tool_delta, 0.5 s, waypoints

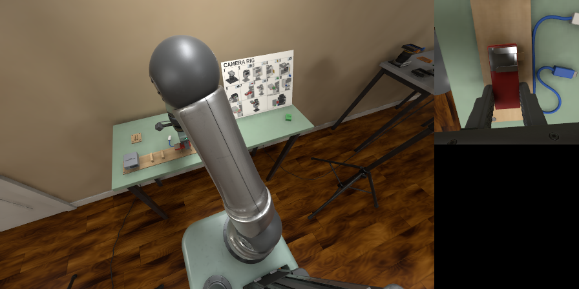R -146 614 456, 0 100 0, -34 0 94, 29. Base. Camera 665, 0 81 59, 100 0 0

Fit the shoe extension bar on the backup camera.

R392554348500500499471 B500500500
